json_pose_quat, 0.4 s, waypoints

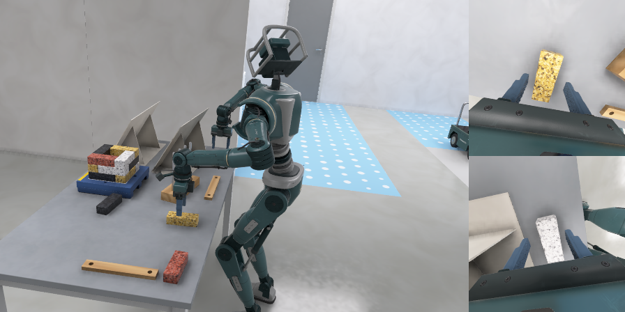R 344 -182 72, 1 0 -100, -99 -15 -1, 70. L 217 507 67, 0 1 -100, 30 -95 -1, 70. Base. Camera -368 1624 794, 30 -88 -37, -93 -36 8
{"right": {"position": [0.344, -0.182, 0.072], "rotation": [0.004, -0.759, 0.651, -0.004], "gripper": 0.070}, "left": {"position": [0.217, 0.507, 0.067], "rotation": [0.003, -0.988, -0.152, -0.003], "gripper": 0.070}, "base": [0.000, 0.000, 0.000]}

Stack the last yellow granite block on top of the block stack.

{"left": {"position": [0.216, 0.508, 0.033]}}
